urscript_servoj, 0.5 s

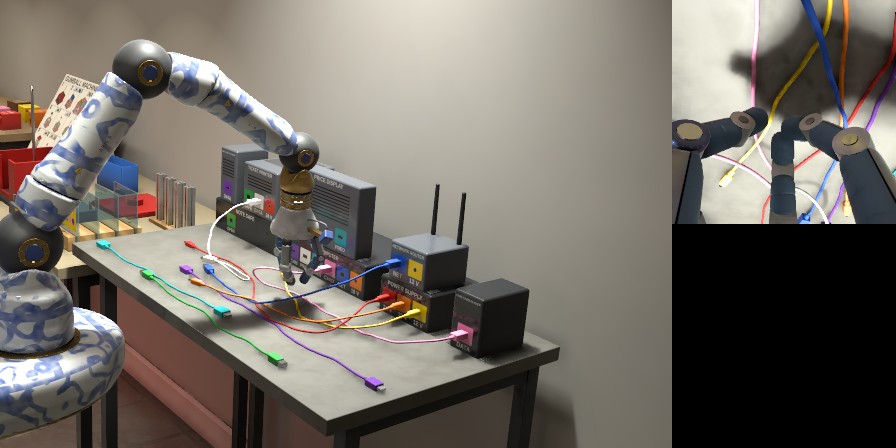R joints 9 28 -1 96 7 54 -169, 545 -62 55, 6 9 -99, -91 42 -1, 8, tips 0 -22 147, 7 3 145, -7 3 145. Torso joints 414. Base. Camera -424 -1419 653, 59 75 -28, 80 -60 6
servoj([0.1618, 0.4853, -0.0180, 1.6760, 0.1279, 0.9444, -2.9583])
rq_move(240)
set_thumb([0.000, -0.022, 0.147])
set_index([0.007, 0.003, 0.145])
set_middle([-0.007, 0.003, 0.145])
set_torso([0.414])
set_base([0.000, 0.000, 0.0000])

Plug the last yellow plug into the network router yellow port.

servoj([0.1579, 0.5173, -0.0025, 1.6710, 0.0832, 0.9304, -2.9407])
rq_move(249)
set_thumb([0.000, -0.021, 0.147])
set_index([0.003, 0.002, 0.144])
set_middle([-0.003, 0.002, 0.144])
set_base([0.000, 0.000, -0.0004])
